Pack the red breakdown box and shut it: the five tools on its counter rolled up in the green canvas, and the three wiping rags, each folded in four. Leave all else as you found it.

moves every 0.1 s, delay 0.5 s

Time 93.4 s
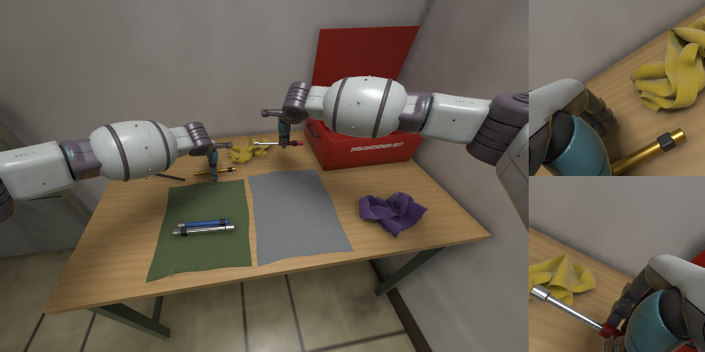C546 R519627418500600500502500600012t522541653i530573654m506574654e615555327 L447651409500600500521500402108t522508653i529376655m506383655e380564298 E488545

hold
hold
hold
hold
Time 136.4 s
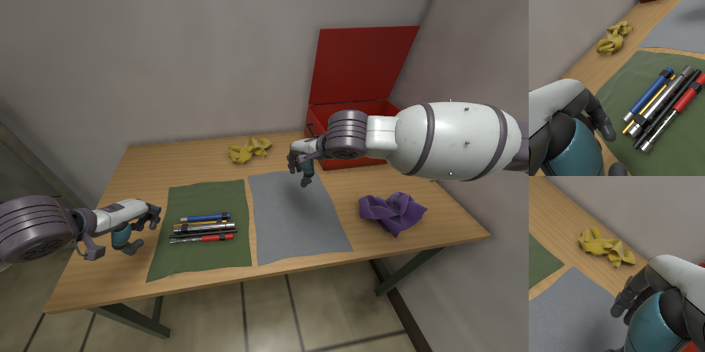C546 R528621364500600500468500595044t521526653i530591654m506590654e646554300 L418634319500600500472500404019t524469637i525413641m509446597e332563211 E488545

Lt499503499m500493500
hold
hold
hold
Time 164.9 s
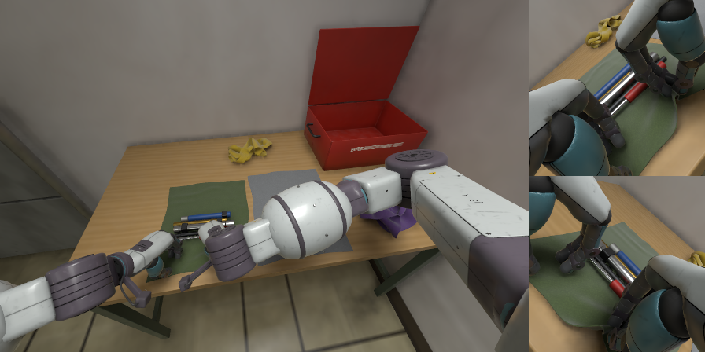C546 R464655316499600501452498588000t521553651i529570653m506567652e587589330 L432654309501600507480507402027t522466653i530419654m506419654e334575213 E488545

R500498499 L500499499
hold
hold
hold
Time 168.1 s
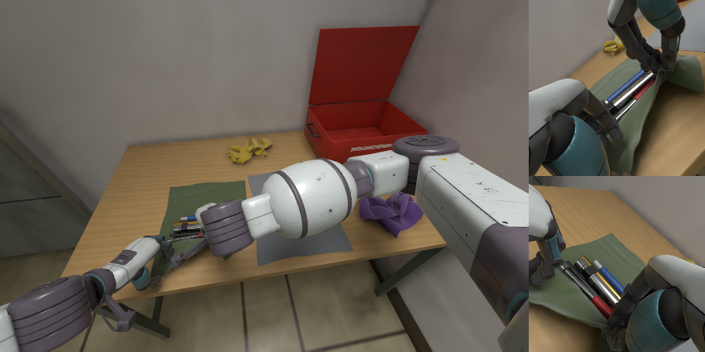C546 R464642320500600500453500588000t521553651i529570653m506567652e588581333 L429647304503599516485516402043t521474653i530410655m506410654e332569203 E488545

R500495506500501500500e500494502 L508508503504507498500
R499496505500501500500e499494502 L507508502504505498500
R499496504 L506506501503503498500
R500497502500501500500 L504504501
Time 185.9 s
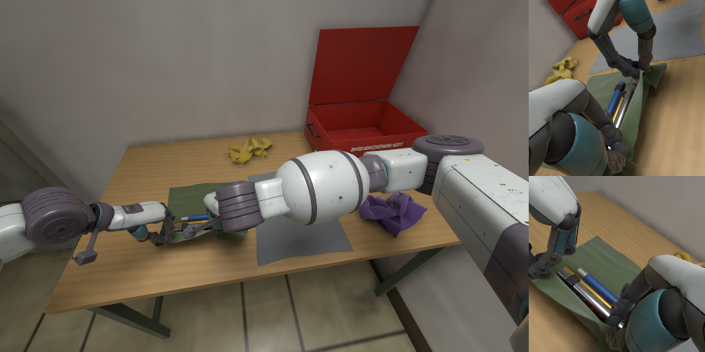C546 R466639328491599494459502591000t522553651i531570654m507566653e596579331 L426640322501600501432501426000t519445651i530433654m505432653e333563220 E488545

R499499510 L499499510499498501500
R498499510499500499500 L499499510499497501500
R499500510499500498500 L499499510
R499500509 L498499510500498501500
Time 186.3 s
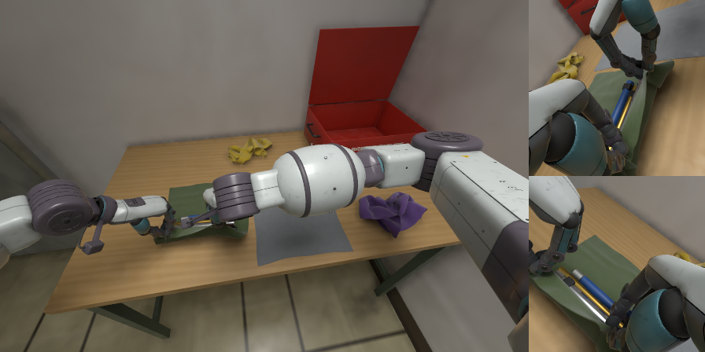C546 R465638332493599492460504591000t522553651i531570654m507566653e595578332 L426639326500600500435500424000t519445651i530433654m505432653e333563224 E488545

R499500508499501499500 L498500508500498501500
R499499507 L499500506
R500499504499500500500
L499499501
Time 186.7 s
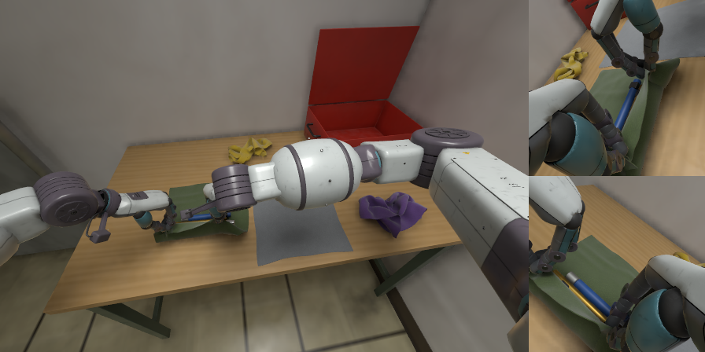C546 R464638336494599491460506591000t522553651i531570654m507566653e594576333 L425638330499600498438497422000t519445651i530433654m505432653e334564227 E488545

hold
hold
hold
hold
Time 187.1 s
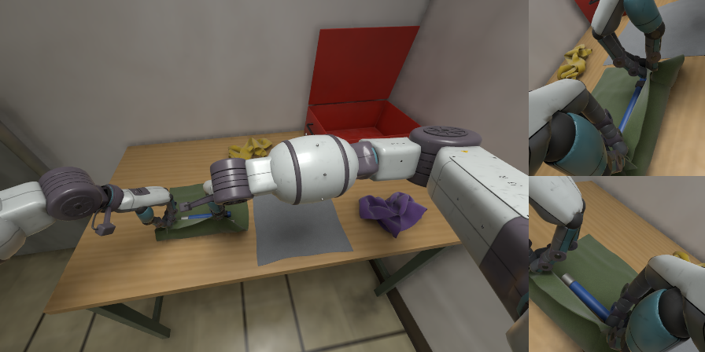C546 R464638339496599490461508592000t522553651i531570654m507566653e593575333 L425638333498600498439497421000t519445651i530433654m505432653e335564230 E488545

hold
R500500503499501499500 L499501503499499501500
R499501505 L499501505498499501500
R499501509498501498500 L498501508498498502500
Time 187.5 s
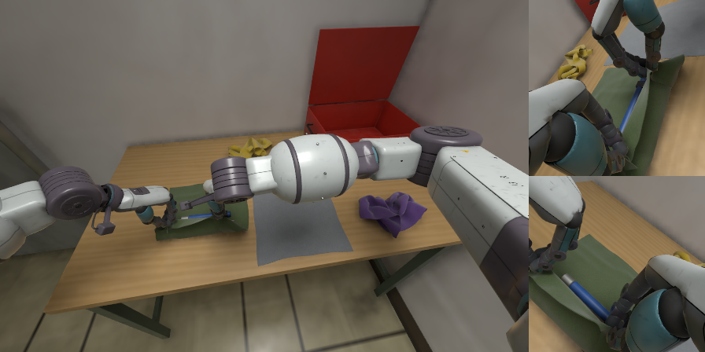C546 R464638339496599489460508591000t522553651i531570654m507566653e593575333 L425638333498600498439497421000t519445651i530433654m505432653e335564230 E488545

R499502510497500498500e496494503 L498502510498498502500
R499502511496501498500 L498502512497497502500
R499502511496501498500 L498502511497497502500
R498503511496501498500 L497503511497497503500
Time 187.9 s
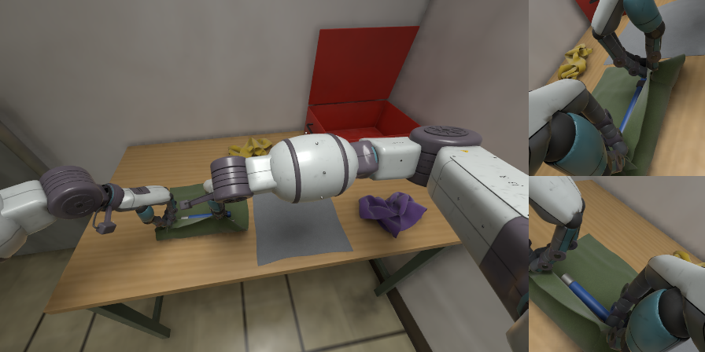C546 R464638340496599488461509592000t522553651i531570654m507566653e593575334 L425638334497600497440496420000t519445651i530433654m505432653e335564231 E488545

R498503511497501498500 L498503511497498503500
R499504511497501498500 L497504511497498503500
R499504511496501498500 L497504511497497502500e504499513
R499505511496501498500 L497505510498497502500
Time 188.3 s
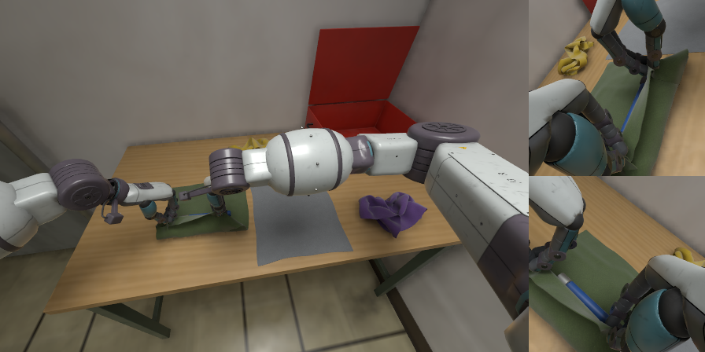C546 R463639343498599484462514592000t522553651i531570654m507566653e591574334 L424639337496600493442492419000t519445651i530433654m505432653e336565235 E488545

R499506510496501498500 L497505510498497502500
R500507509496501497500 L497507509497498503500
R500507510496501497500 L496507510497498503500
R499507510497500498500 L497507510497498502500
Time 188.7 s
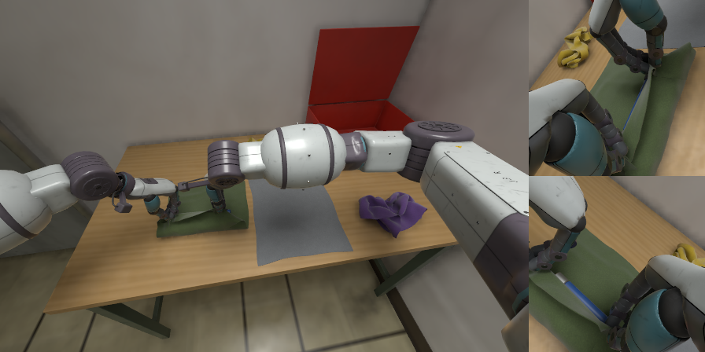C546 R463640347501598480464519591000t522553651i531570654m507566653e589573335 L424640341493599489445486418000t519445651i530433654m505432654e338566241 E488545

R500508509497501498500e495499502 L496507509498497502500
R500508508497501498500e495499502 L496508508498497502500
R500507508497501498500e495499502 L496508508498498502500
R500507507497500498500 L496507507498498502500
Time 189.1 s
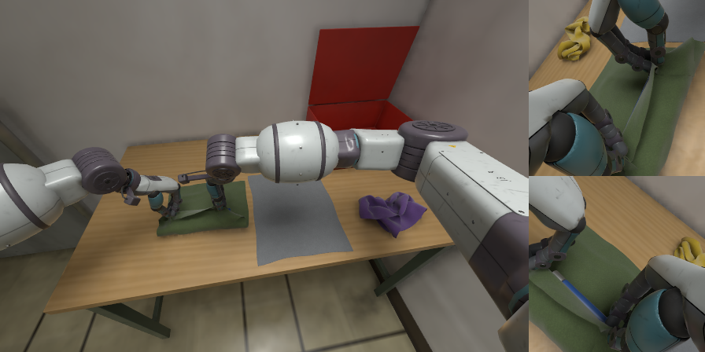C546 R462642351503596474466526590000t522553651i531570654m507566653e586574336 L423642345491598485448482416000t519445651i530433654m506432654e340567246 E488545

R501506506 L497505505
R502504503499500499500 L497503503499499502500
hold
L498501500500499501500
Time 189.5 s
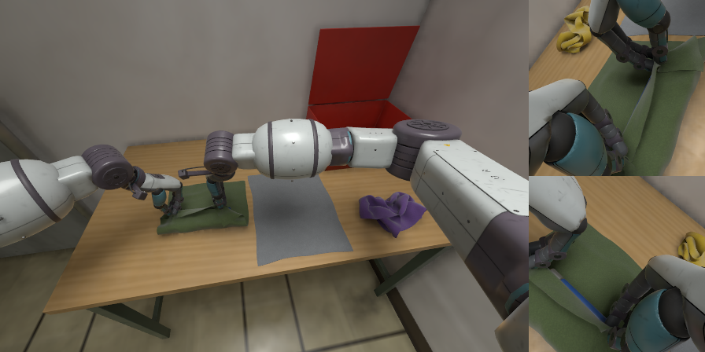C546 R462645354505595469467531589000t522553651i531570654m507567653e584574337 L423645348490598481451478416000t519445651i530433654m506432654e342568250 E488545

hold
hold
L497500500
hold
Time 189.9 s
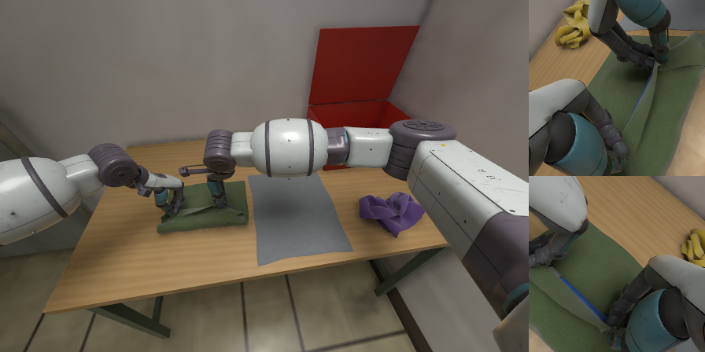C546 R461647356507594467468533589000t522553651i531570654m507567653e582574337 L422646350488597479452476416000t519445651i530433654m506432654e344569252 E488545

hold
hold
hold
hold
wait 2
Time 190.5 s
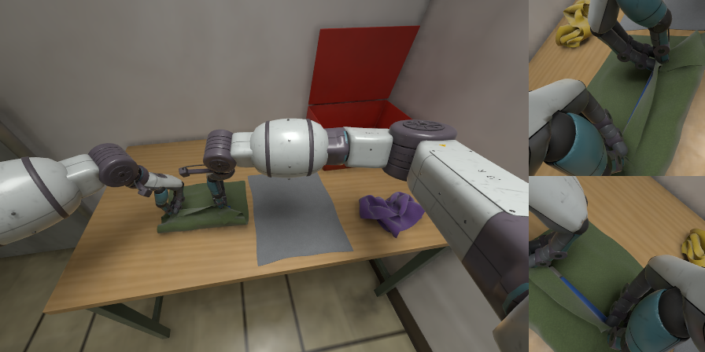C546 R461646356506594467468533589000t522553651i531570654m507567653e582574337 L422646350488597479452476415000t519445651i530433654m506432654e344569253 E488545

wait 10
R501500501500497498500
R500500501501493497500 L498501501500501501500
R499500502503489496500 L497501502500502501500
R499501502504486495500 L498501503500502500500
R499500502505484495500 L498501503500502500500
R499500502505484495500 L498501503500502500500
R499501502505484495500e495490503 L498501503500502501500
R499501502505484496500 L498501503500502501500
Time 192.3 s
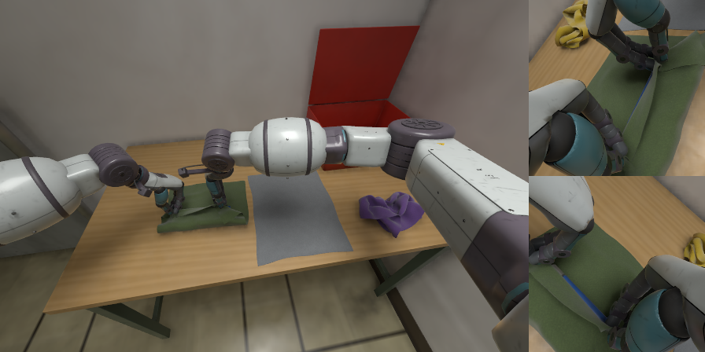C546 R461646356510594468463533587000t522553651i531570654m507567653e581573337 L422646350488597479452476416000t519445651i530433654m506432654e344569253 E488545

R499500502505483496500 L498501503500502501500
R500501501505483496500 L498502503500502500500
R500500501506484496500 L498501503500502500500
R500500501506484497500 L498501503500502501500
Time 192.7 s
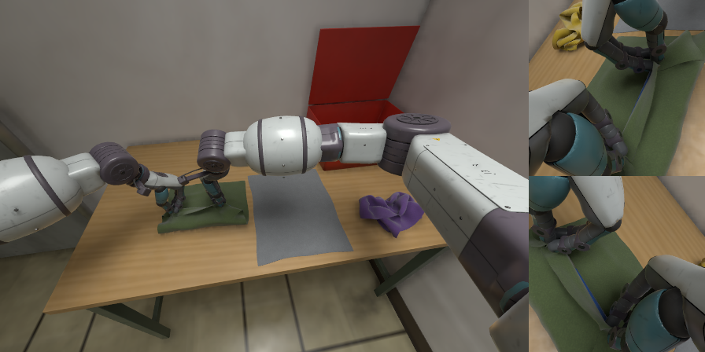C546 R461646357522595478448531579000t522553651i531570654m507567653e578571339 L422647351488597480449476418000t519445651i530433654m506432654e344569254 E488545

R500501501506484497500e502493501 L498500502500502501500
R500501501506484498500 L498501502500502501500
R500500501505486498500 L498501503500502500500
R501501500503489499500
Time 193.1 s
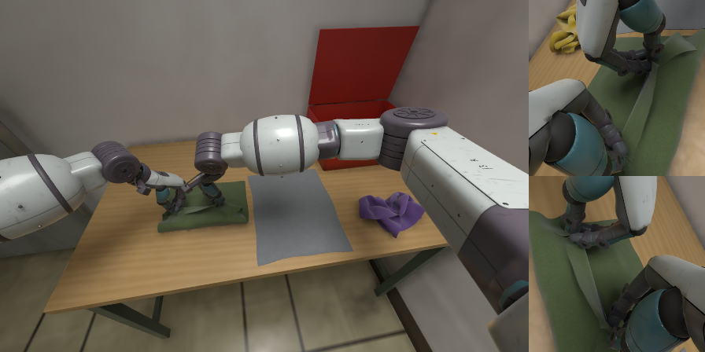C546 R460647358530595491432528568000t522553651i531570654m507567653e576568340 L422647352487597480446476419000t519445651i530433654m506432654e345569255 E488545

R502501501502494499500
L498500500500500501500
hold
hold
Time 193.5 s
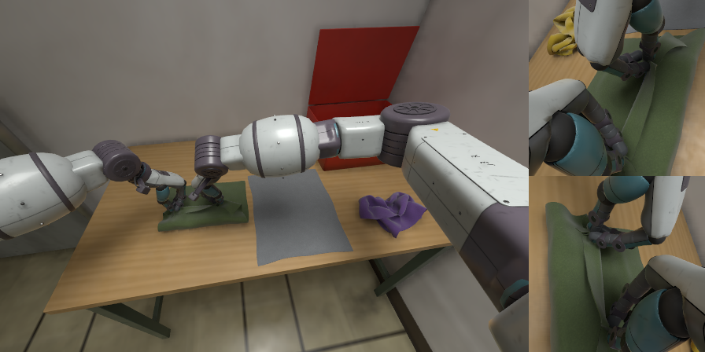C546 R460647359534594505420525554000t522553651i531570654m507567653e576566340 L422647353486597481444476421000t519445651i529433654m506432654e345569256 E488545

hold
Rt502519492i498484494m500495498 Lt505481492i500515494m501507497
Rt501509497i498490497m500499499 Lt504492497i500508497m501503498
Rt500494501i499500500m499505501 Lt502506501i500498500m500498500
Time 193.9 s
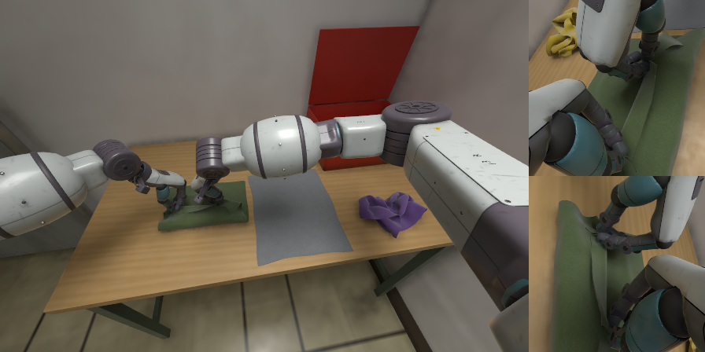C546 R460647360534594510416525549000t522554651i531570654m507567653e577565340 L422647354486597481443476422000t519445651i529433654m506432654e345570256 E488545

R501500501t500489502i500504500m499507501 L498500501t502514503i500492501m500495501
R500499501t500489502i500503500 Lt502511503i500494501m500496501
Rt500490502i500506501m500506501 L500499501t501510502i500494501m500495501
R500499502t500496500i500503500m500503500 L500498501t500504500
R501498503500499501500t500496500i500504500m500504500 L499497503t500505500i499495500m500495500
R501497505500499502500t500499500i500502500m500502500 L498497504501500499500t500502500i500498500m500499500
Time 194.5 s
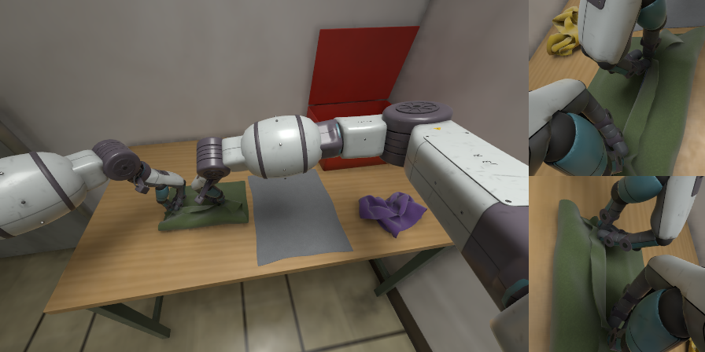C546 R460647360534594510416525549000t521550652i530570654m506570654e577565340 L421647354485597481443476422000t519447651i530433654m506431653e345569256 E488545

R502497505499500502500t500497500i500503500m500503500 L497498505t500504500i500497500m500497500
R502497506499500502500t500497500i500503500m500503500 L496498504501500499500
R502497506500499503500t500497500 L496498504501500499500t500503500i500497500m500497500
R503496506500499504500t500498500i500502500m500502500e511498498 L496497504502500499500
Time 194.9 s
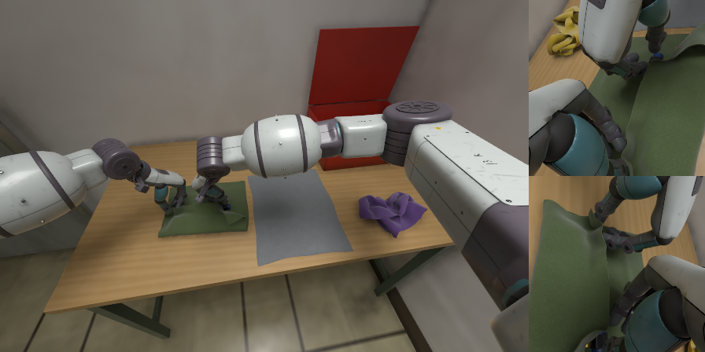C546 R460646360534593510416525549016t522540653i530576654m506576654e577565340 L421647354485597481443476422012t521458653i530426655m506425655e345569256 E488545

R504495506499500505500t500497500i500503500m500503500e512497498 L496495505502500498500t500503500i500496500m500497500
R504491507498502506500t500497500i500503500 L495491506503498498500e497495496
R506489509498505507500t500495500i500505500m500505500 L494488507504496497500t500506500i500495500m500495500e495494493
R506486510498509508500t500497500i500502500m500502500 L494486506505494497500t500502500i500498500m500498500e494494490
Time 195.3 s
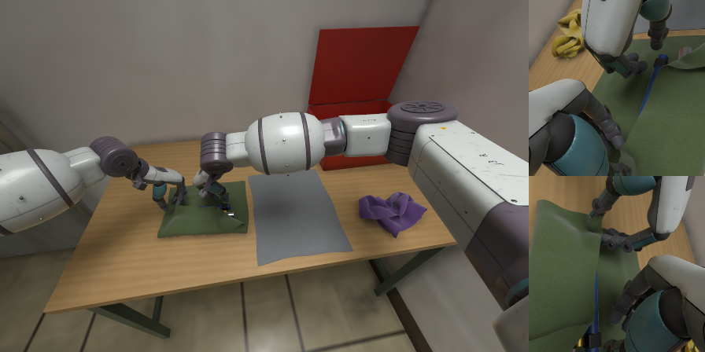C546 R461645363531595510415523548023t521537653i530580654m506580654e579565340 L420646356487597482443478421020t521462653i530422655m506422655e345569256 E488545

R506487508498512509500t500495500i500504500m500504500 L495486504505491497500t500504500i500496500m500495500
R504487506498514508500t500498500i500502500m500502500 L496485503505490497500i500498500m500498500
R503490503499513506500t500497500i500503500m500503500 L498488502504491498500t501504500i500496500m500496500
R502494501499509503500 L498493501503494499500
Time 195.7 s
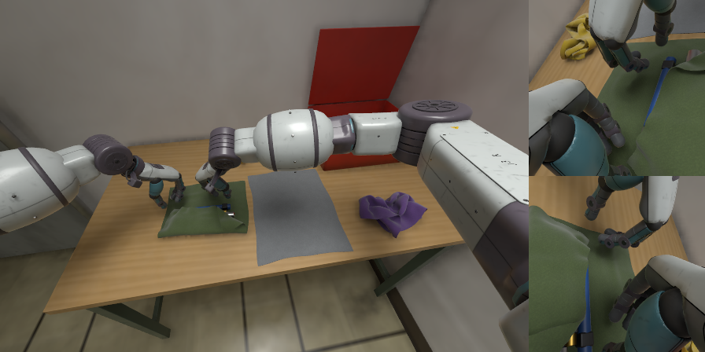C546 R462643365524597508414518549029t521533653i530583654m505583654e584564339 L419643359489598485443482420026t521465653i530418655m506419655e345569255 E488545

R501497501500504501500
Lt500501500
hold
hold
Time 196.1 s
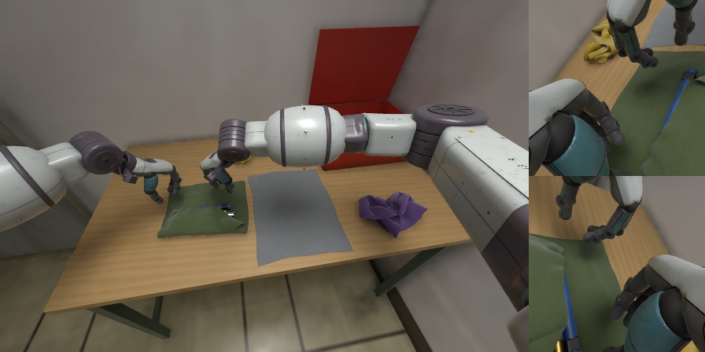C546 R463637368514599502422510562037t521529653i530587654m505587654e590565337 L417637360495599491453489413035t521470653i530414655m506414655e342567251 E488545

R497499494502501503500 L501500498502499499500t500501500m500499500
R495500488504503507500t500498500i500501500m500501500 L502500497504499498500t500502500i500499500m500498500
R493501482507506510500m500502500 L503501495507498496500
R492501479509508512500i500501500m500501500 L503501495509498496500i500499500
R491501476510508513500t501498500i500502500m500502500e508526490 L503502494510497496500t500502500i500498500m500499500
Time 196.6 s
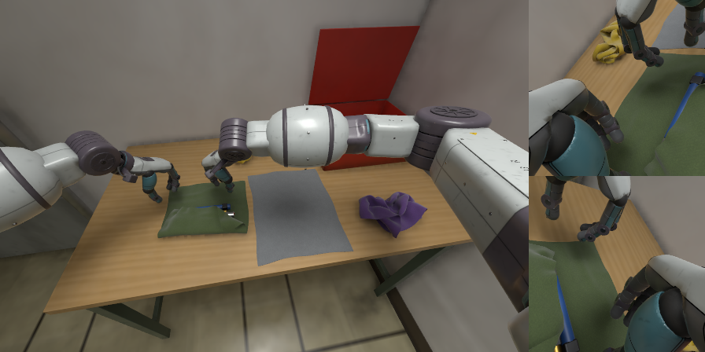C546 R464636368513599501426509566040t521528653i530588655m505588654e591566336 L417636361496600492456491411039t522472653i530412655m506412655e342566249 E488545

R491502476510508513500e506528490 L503503495510497496500
R491503476511509513500t500498500i500502500m500502500e502531489 L503504495510497495500t500502500i500498500m500498500
R492504477511509512500e499536488 L504507495510498495500
R493503478512509511500t500498500i500502500m500502500e495537487 L503507495510498496500t500502500i500498500m500498500
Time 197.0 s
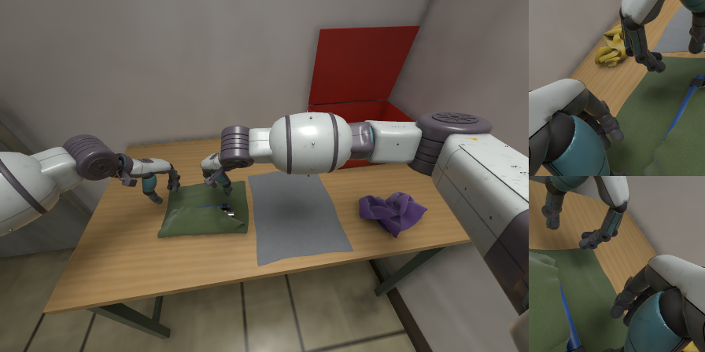C546 R462636364505600506428500570042t521527653i530589655m505589654e594570334 L417636360499600497457497410042t521473653i530411655m506410655e340567246 E488545

R494505479511510510500e492537487 L503510494510498496500
R495505482511511509500e488535488 L501512496510498496500
R497508486510511507500e487532489 L501516496509499496500t500501500
R499510491508508504500e489525492 L501516497506500498500
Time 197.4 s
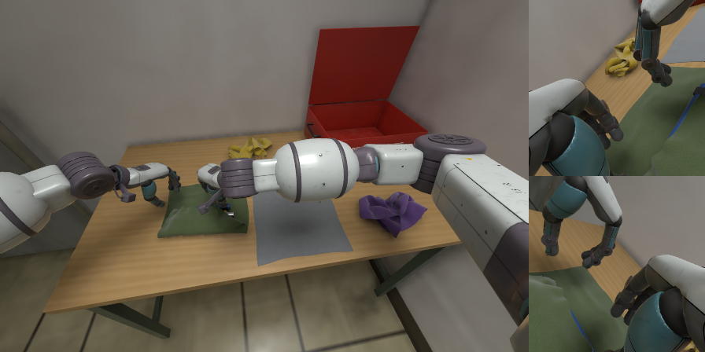C546 R458637356489597520439478576046t521525653i530591655m505591654e596581330 L419637359504599511461512409045t521475653i530409655m506409655e338569239 E488545

R501511496505505502500e494515494 L500514498504500499500
R502511499503503501500 L500512500
R502512500 L501512500502500499500
R502512499501502500500 L501512499
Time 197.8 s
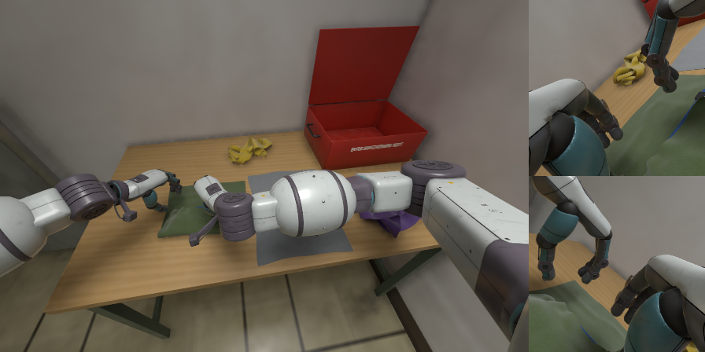C546 R455638349480591536454459579049t521523653i530593655m505593655e594595326 L420641357509597524465526410049t521476653i530407655m506407655e337574231 E488545

R502511500 L500512499
R502509499 L499509500
R502508501500501500500 L499508500
hold
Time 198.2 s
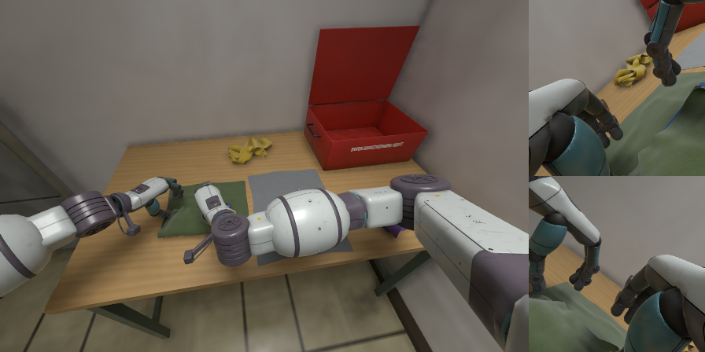C546 R455641347479587545463451579050t521523653i530593655m505593655e591602323 L420646357512595531466533412049t521477653i530407655m506407655e338578228 E488545

hold
R500500500 L500502500501500500500
hold
hold
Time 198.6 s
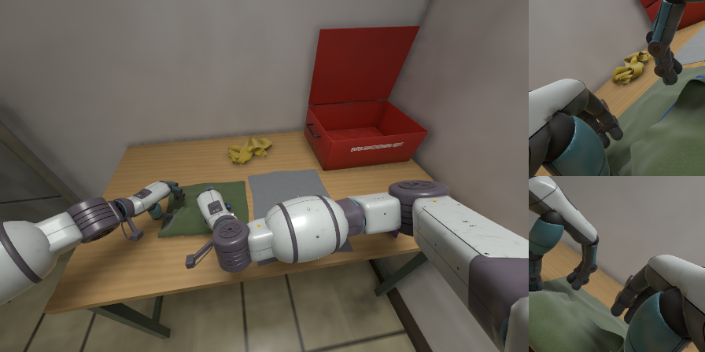C546 R456646346480587546464450579050t521523653i530593655m505593655e591605321 L421650357512594531466534412049t521477653i530407655m506407655e338581228 E488545

Lt501502501
hold
R501500501
R504500501 L499502501
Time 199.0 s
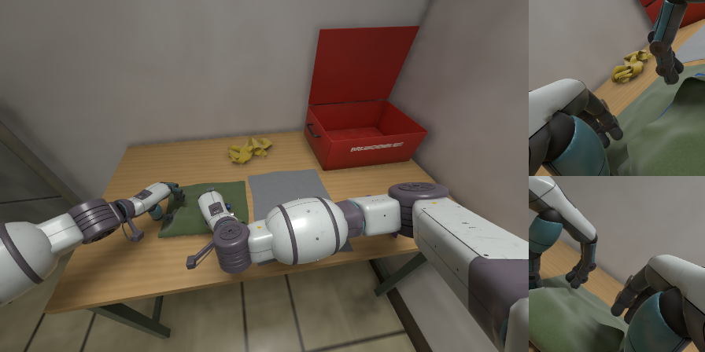C546 R456647347480587546465450579050t521523653i530593655m505593655e591606321 L420651357512594532466534412049t521476653i530407655m506407655e338581227 E488545

R507500502e507496500 L498502501
R510500502e510495499 L497502500
R512500503e512494498 L496502500t500502500
R513501502e514495497 L496502500t499503500
R513500502t499499500e513496497 L496502500
R513500503e513496497 L496502499t498503500
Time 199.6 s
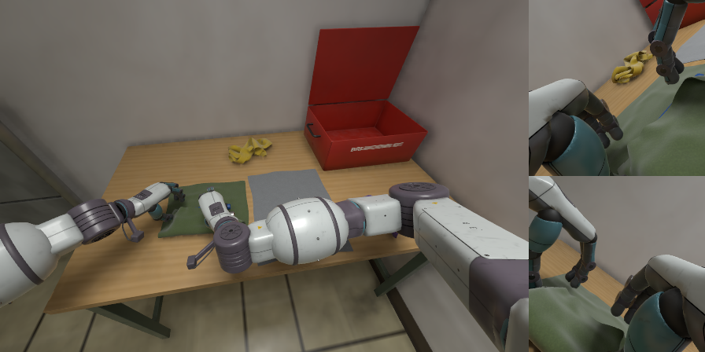C546 R456646347480587546465450579050t521523653i530593655m505593655e592605320 L420651357512594532466534412049t521476654i530407655m506407655e338581227 E488545

R513500504e513495496 L495501500
R512500503e513495496 L495501500t497504500
R512501503e513495496 L495501500t497504500
R512500504e512495497 L495502499
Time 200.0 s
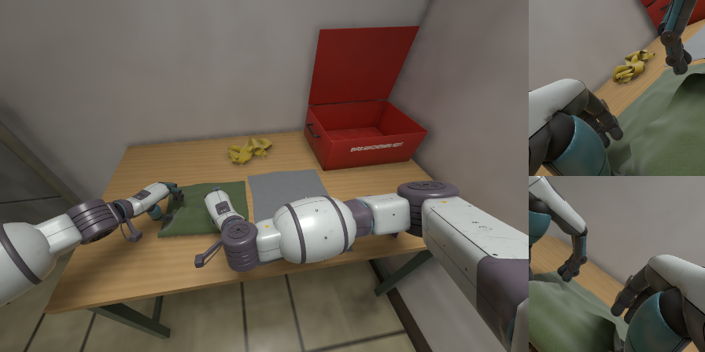C546 R461647348480586546465450579049t522523653i530593655m505593655e596603320 L419651357512594532466534412049t523476654i530407655m506407655e338581227 E488545

R511499506e512494498 L494502500
R510498508e511494498 L494502500t498504500
R509498509e509494498 L494502500
R508498510e509493498 L494502500
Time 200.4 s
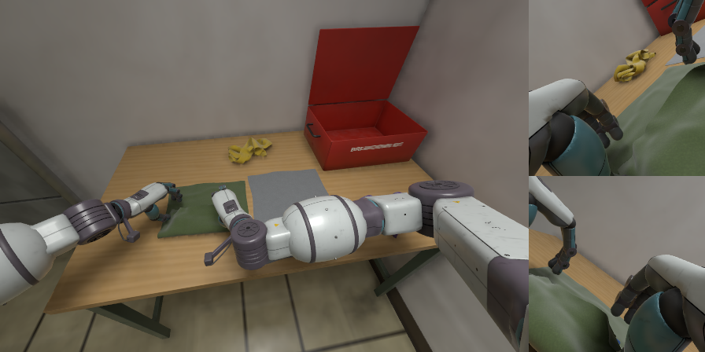C546 R466646349480586546465450579050t521523653i530593655m505593655e602602318 L418651357512594532466534412049t522477653i530407655m506407655e338580226 E488545

R508499511e508493499 L495502500
R507498511 L495502500t497504500
R507499511 L496502499
R507499511 L495502499
